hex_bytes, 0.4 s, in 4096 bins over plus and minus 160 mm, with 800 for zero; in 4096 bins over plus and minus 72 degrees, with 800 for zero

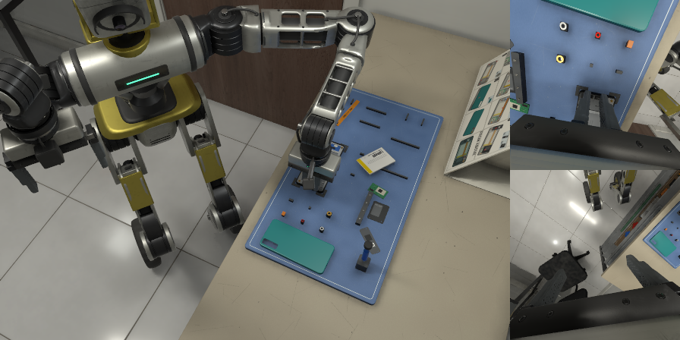R -347 677 450, 0 100 0, 92 0 40, 110. L 98 1017 627, 0 100 1, -89 0 45, 17. Base. Camera 1059, -3 83 55, 100 4 0

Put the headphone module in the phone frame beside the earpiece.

800800800800800800000B4E93D7E1800800800D86800800800
